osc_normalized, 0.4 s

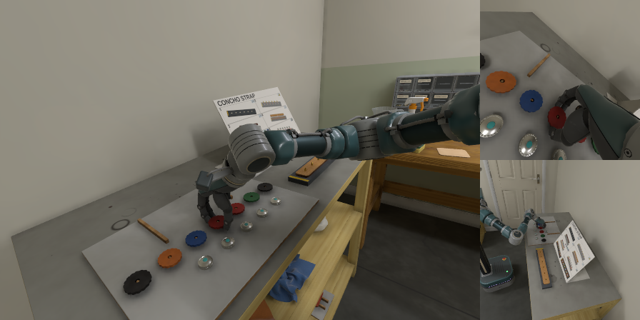R 565 -153 25, 1 0 -100, 98 -21 1, 40, tips 15 17 124, 24 72 125, 6 73 125, -10 40 64, -22 40 58. Base. Camera 283 194 352, 47 -80 -37, -88 -47 -9

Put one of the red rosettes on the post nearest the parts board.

[-0.002, -0.002, 0.034, 0.000, 0.000, 0.000, 0.47, -0.001, 0.008, 0.004, -0.004, -0.015, -0.003, 0.000, -0.017, 0.000, 0.000, 0.000, -0.020, 0.002, 0.003, -0.010, 0.000, 0.000, 0.000]
